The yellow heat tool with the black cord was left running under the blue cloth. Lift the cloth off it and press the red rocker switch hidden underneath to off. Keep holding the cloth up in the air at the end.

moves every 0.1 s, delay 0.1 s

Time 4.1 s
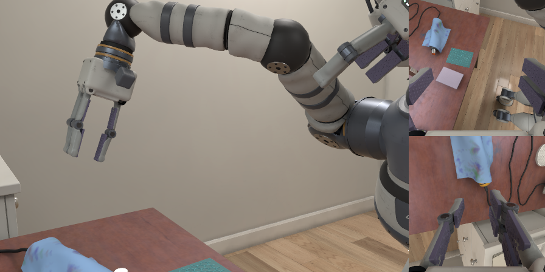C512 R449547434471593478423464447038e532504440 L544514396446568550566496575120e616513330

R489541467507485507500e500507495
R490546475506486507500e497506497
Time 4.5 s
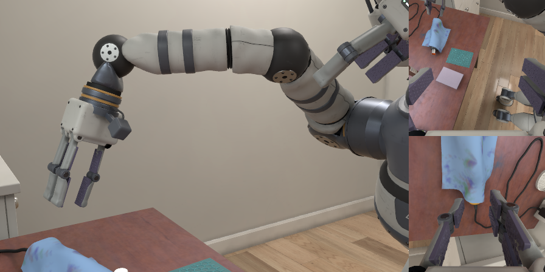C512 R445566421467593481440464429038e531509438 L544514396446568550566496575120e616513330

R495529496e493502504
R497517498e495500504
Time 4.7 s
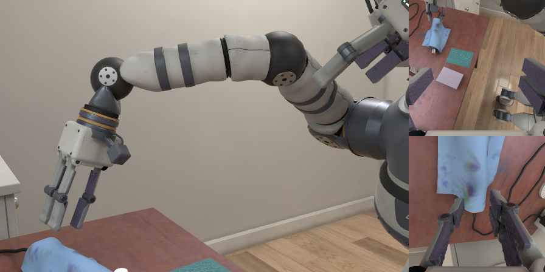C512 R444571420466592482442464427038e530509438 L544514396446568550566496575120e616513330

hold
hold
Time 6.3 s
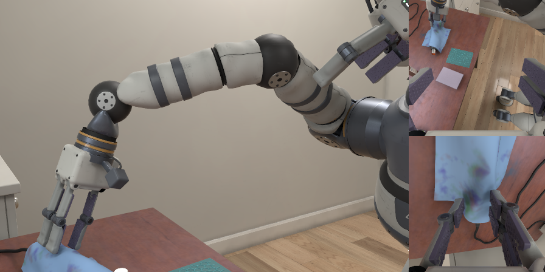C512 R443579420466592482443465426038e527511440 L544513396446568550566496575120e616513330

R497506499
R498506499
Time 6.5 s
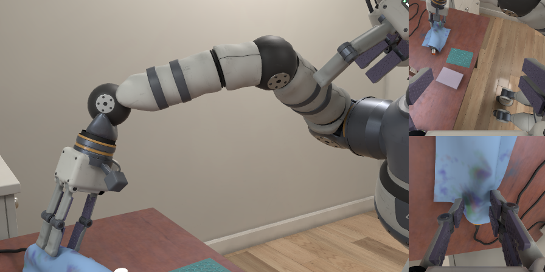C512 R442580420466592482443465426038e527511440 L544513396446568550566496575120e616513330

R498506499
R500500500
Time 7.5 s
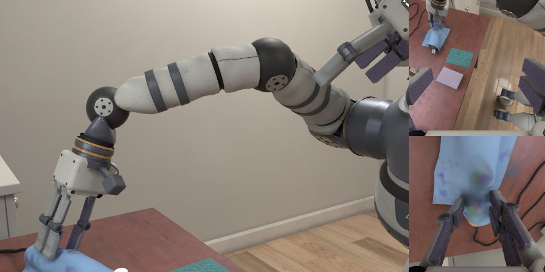C512 R442581419466592482443464426039e526512440 L544513396446568550566496575120e616513330

R501499501500500500490
R501499501500500499490
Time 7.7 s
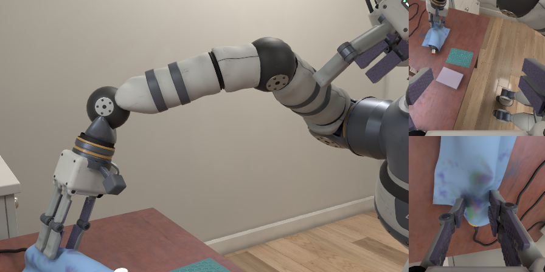C512 R442580419465592481443464427030e527511440 L544513396446568550566496575120e616513330

R501500502500500499490
R501500502501499499490
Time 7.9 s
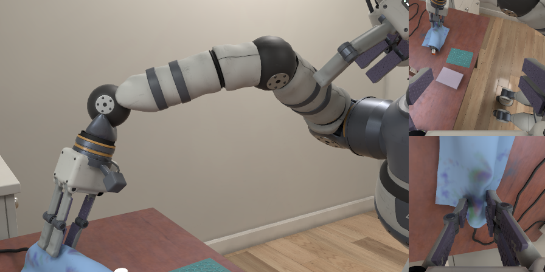C512 R442580419466592481442464427022e526511440 L544513396446568550566496575120e616513330

R501500502501499500490
R501501501501500500491
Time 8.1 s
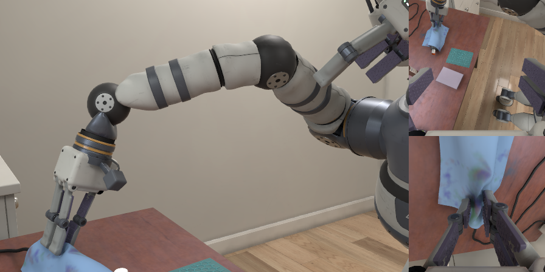C512 R442579420466592481443464426013e527511440 L544514396446568550566496575120e616513330

R501502501501500500494
R501501501501500499495
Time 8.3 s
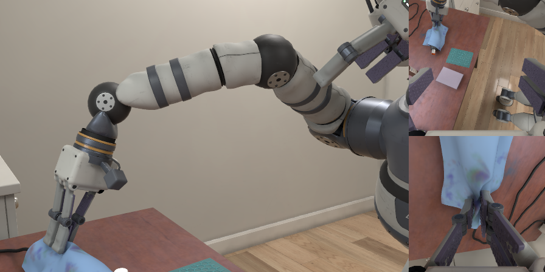C512 R442579420466592481443464427006e527510440 L544513396446568550566496575120e616513330

hold
hold
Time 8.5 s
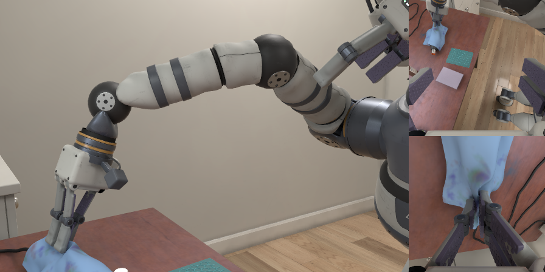C512 R442579420466592482443464426005e527510440 L544514396446568550566496575120e616513330

hold
R502493501
R504483502
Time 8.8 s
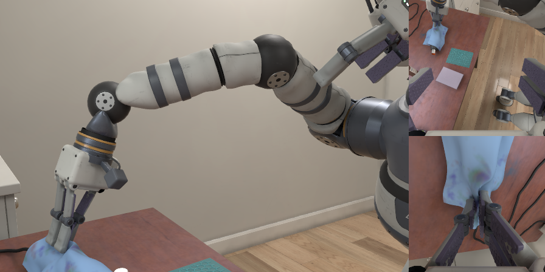C512 R442579420466592482442464426005e527511440 L544513396446568550566496575120e616513330

R508467504500500500490
R512456507500500500500
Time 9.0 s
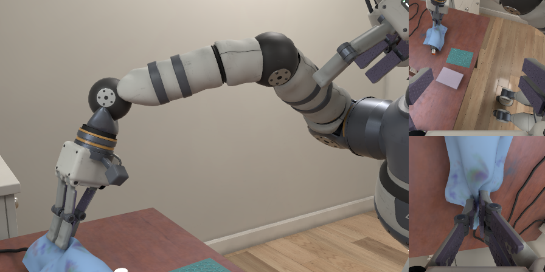C512 R443575420466592482443464426005e529507441 L544513396446568550566496575120e616513330

R514448510501500500500
R514445512502501500500
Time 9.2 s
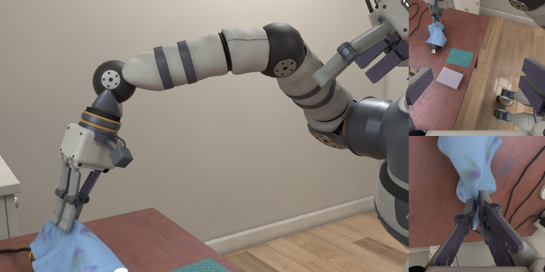C512 R446566422466592482443464426005e533502442 L544513396446568550566496575120e616513330

R513447520503501500500
R511452529503501500500
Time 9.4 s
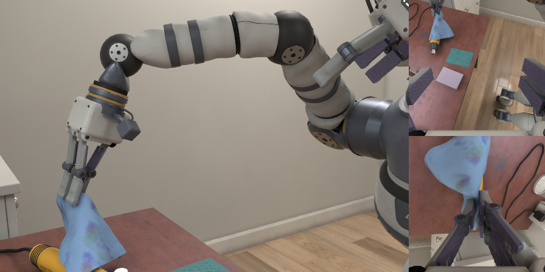C512 R449555424465592483442465426005e536498443 L544513396446568550566496575120e616513330

R508460540503501500500
R505469548503501500500e506485513
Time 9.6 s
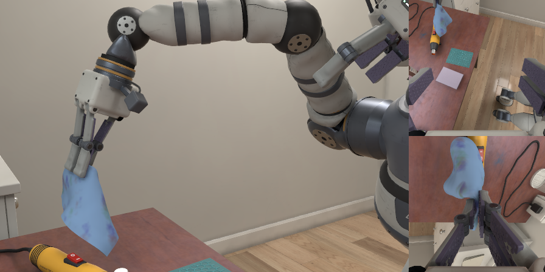C512 R451546431465592485442466426005e539493446 L544513396446568550566496575120e616513330

R503479554504502500500e502491509
R501486556504502500500e498496507
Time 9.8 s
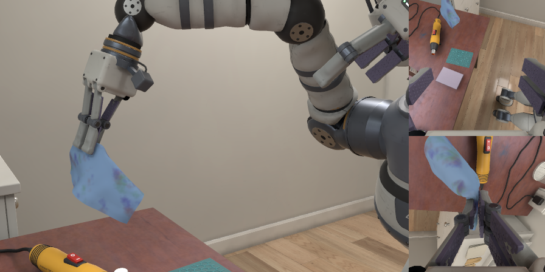C512 R452541438464592486442467426005e540492448 L544513396446568550566496575120e616513330

R500490552504502500500e495498507
R499492546503501500500e494498507
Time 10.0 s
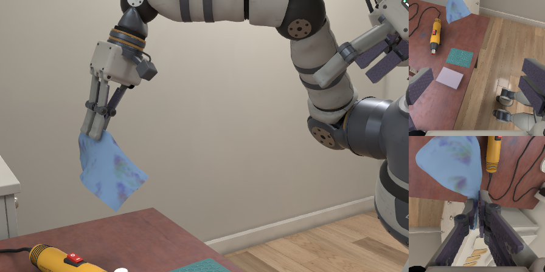C512 R452538448464593489441468426005e540491449 L544514396446568550566496575120e616513330

R499495534503501500500e494499505
R499497523e495499504
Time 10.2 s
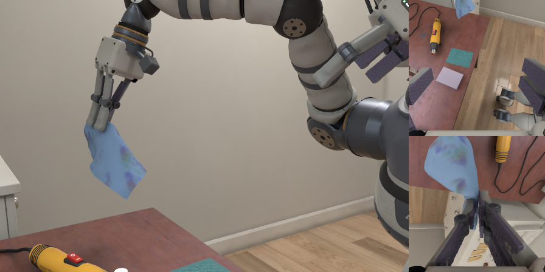C512 R452536459464593491441470425005e538490451 L544513396446568550566496575120e616513330

R499499512
hold
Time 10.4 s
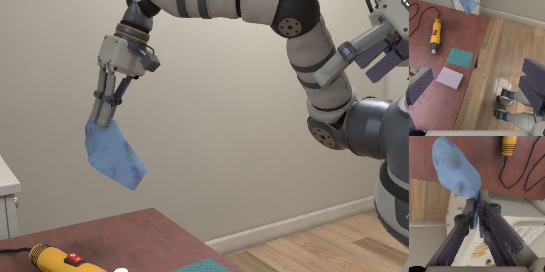C512 R452536462464593492440470425005e538490452 L544513396446568550566496575120e616513330

hold
R500500500
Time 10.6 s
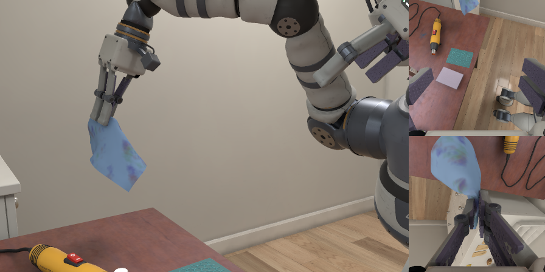C512 R452536464464593492440471425005e538490452 L544513396446568550566496575120e616513330

hold
hold
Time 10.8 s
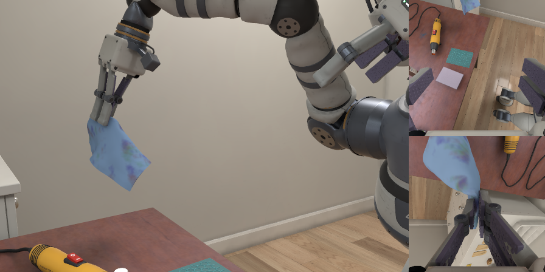C512 R452536464464593492440471425005e538490452 L544513396446568550566496575120e616513330

hold
hold
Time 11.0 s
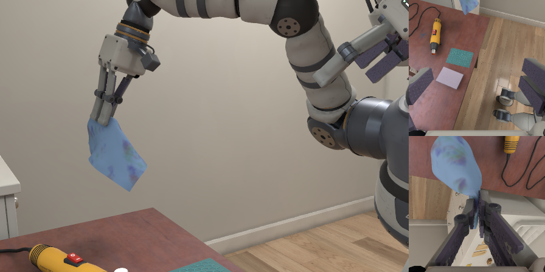C512 R452536464464593492440471425005e538490452 L544513396446568550566496575120e616513330

hold
hold
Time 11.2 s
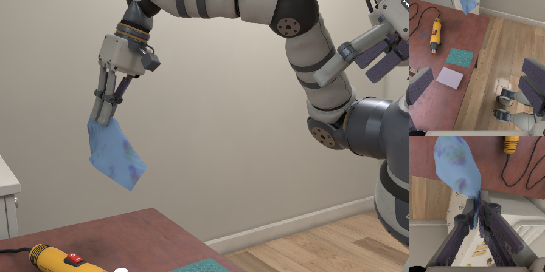C512 R452536464464593492440471425005e538490452 L544513396446568550566496575120e616513330

hold
hold
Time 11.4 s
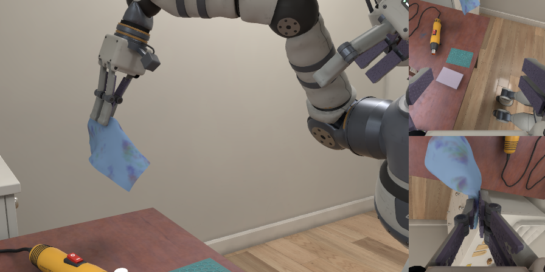C512 R452536464464593492440471425005e538490452 L544513396446568550566496575120e616513330

hold
hold
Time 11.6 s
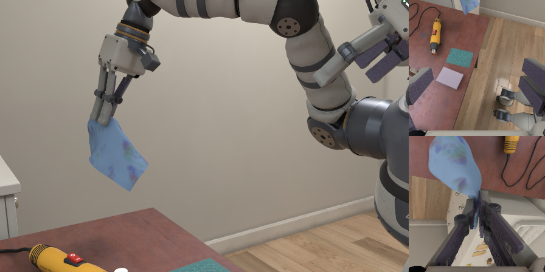C512 R452536464464593492440471425005e538490452 L544513396446568550566496575120e616513330

hold
hold
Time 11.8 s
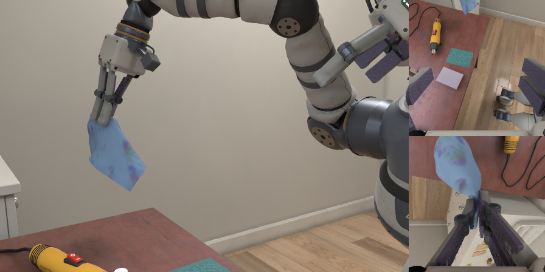C512 R452536464464593492440471425005e538490452 L544513396446568550566496575120e616513330

hold
hold
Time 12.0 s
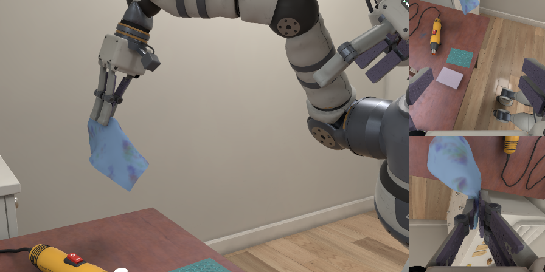C512 R452536464464593492440471425005e538490452 L544513396446568550566496575120e616513330

hold
hold
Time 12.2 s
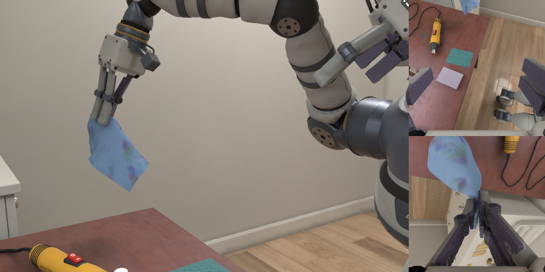C512 R452536464464593492440471425005e538490452 L544513396446568550566496575120e616513330

hold
hold
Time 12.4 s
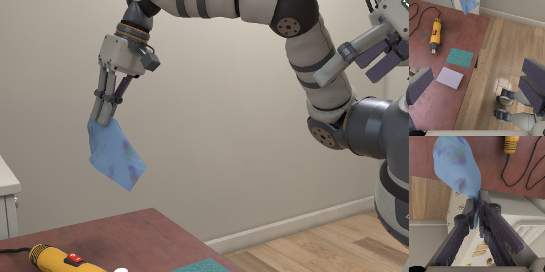C512 R452536464464593492440471425005e538490452 L544513396446568550566496575120e616513330

L491504501497502501500
L480509502493504503492
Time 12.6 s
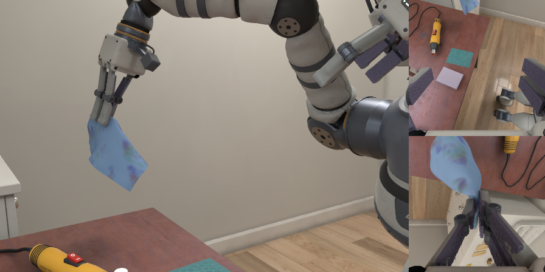C512 R452536464464593492440471425005e538490452 L544513396446568550566496575120e616513330

L464515504489506505500
L455519506486508506474
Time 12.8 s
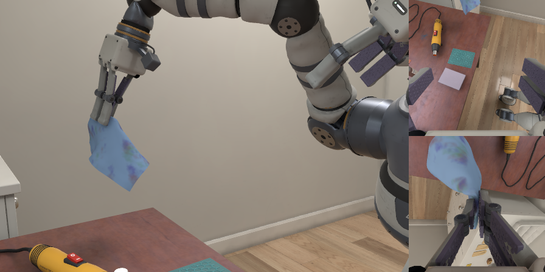C512 R452536464464593492440471425005e538490452 L540516396447569548569502573120e611512331

L449522507484509507500
L448522507483509508470
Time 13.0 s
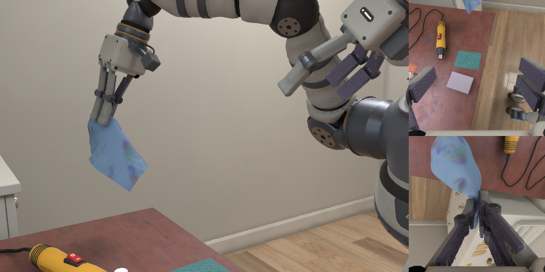C512 R452536464464593492440471425005e538490452 L530520398447572544573512568095e603512334

L448522506483509509500
L449521506483509509473
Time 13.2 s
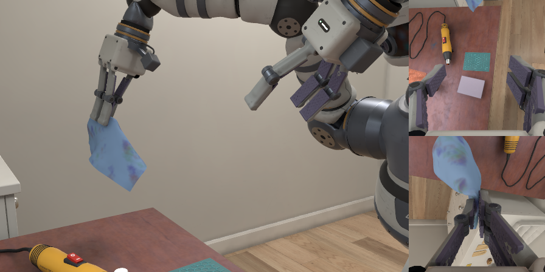C512 R452536464464593492440471425005e538490452 L520524399446574540576523561076e595511338

L448521505483509508500
L447521506483509508474
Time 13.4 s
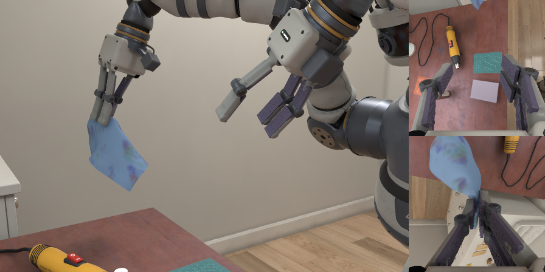C512 R452536464464593492440471425005e538490452 L510528400445576535578533553057e588512343

L448522506483509509500
L448522506483509509474
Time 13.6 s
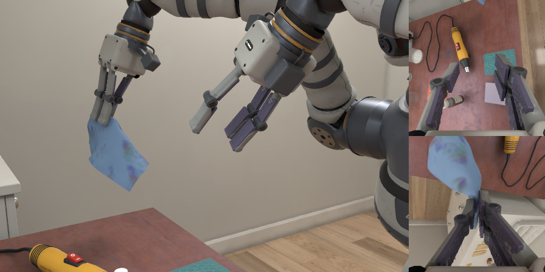C512 R452536464464593492440471425005e538490452 L503531401444577531580539546045e585512345

L448521506484509509500
L448521506484509509473
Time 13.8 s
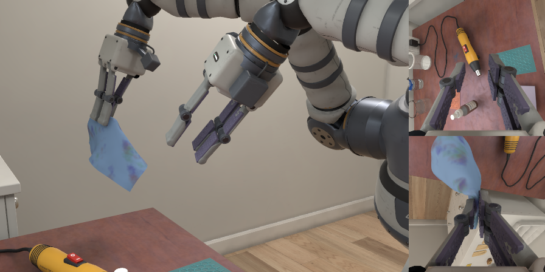C512 R452536464464593492440471425005e538490452 L492536402442577526580548535027e578513351

L448522506483509509500
L449523506483509509500
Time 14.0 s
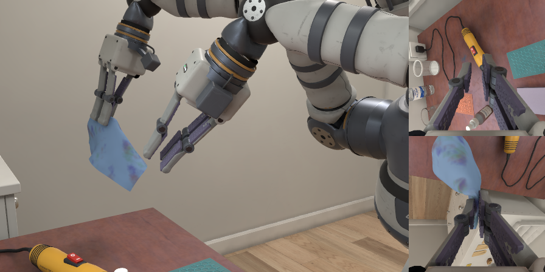C512 R452536464464593492440471425005e538490452 L482540404440577522580555524008e572515358

L451526506483509509500
L454531505483509509500
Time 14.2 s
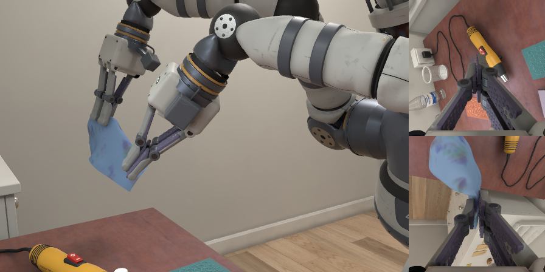C512 R452536464464593492440471425005e538490452 L472544405438576518578561513000e567518365

L459536504483508509500
L463541503483508509500
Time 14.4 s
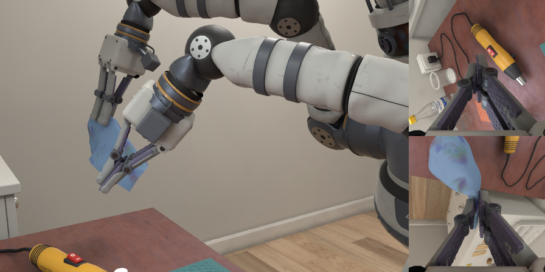C512 R452536464464593492440471425005e538490452 L461552406434574512575566498000e560524377

L470543502486507508500
L476542502489506506500
